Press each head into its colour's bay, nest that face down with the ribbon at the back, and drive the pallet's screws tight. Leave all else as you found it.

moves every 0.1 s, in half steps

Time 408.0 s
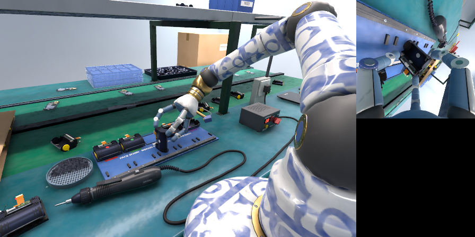C526 R491580388441562449444423470077t500453647i541523647m460523647e575497371

Ri501501500
hold
hold
hold
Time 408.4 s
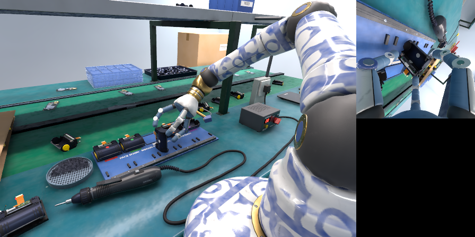C526 R491580388441562449444423470081t500452647i542524647m458524647e575497371

R509488509t500497500i502501500m498501500
R517474517502504498500
R513460511511512485500
R498454500518522471500
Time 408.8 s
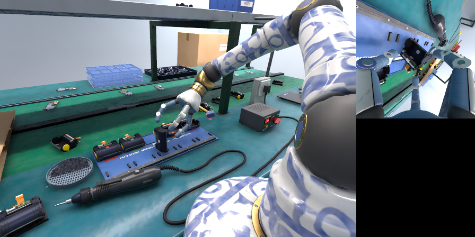C526 R493576391442566453440426470085t500449647i543525647m457525647e575491368

R487452491523528462500
R483456487525530460500
R481464485525530458500
R479470485525530458500
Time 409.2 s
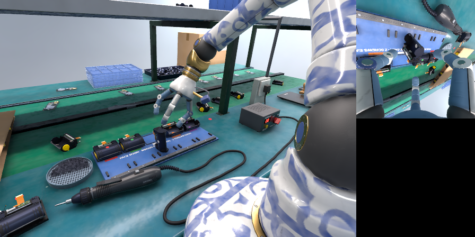C526 R490568389457587477416452475085t500449647i544525647m456525647e563467354

R479478487525530458500
R479484485525530460500
R479490485525530460500
R479494485525530460500
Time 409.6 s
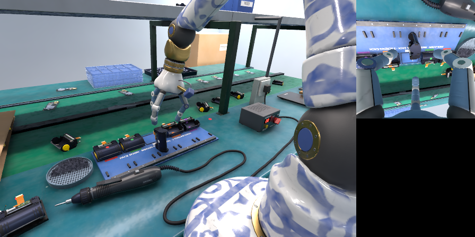C526 R487565386482598501402482489085t500449647i544525647m456525647e544455339

R479500487525530458500
R479506487523530458500
R477514488525532458500
R477520488527532458500
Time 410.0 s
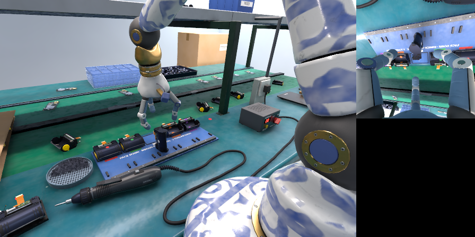C526 R484566384513597519401512510085t500449647i544525647m456525647e527456333

R479528487525532458500
R481532489525530458500
R481532491523526462500
R483528491520522469500
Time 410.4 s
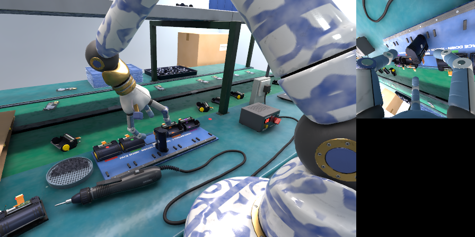C526 R481572382545584529413535534085t500449647i544525647m456525647e508466334

R489522493514516477500
R496514494509510485500
hold
R500502500
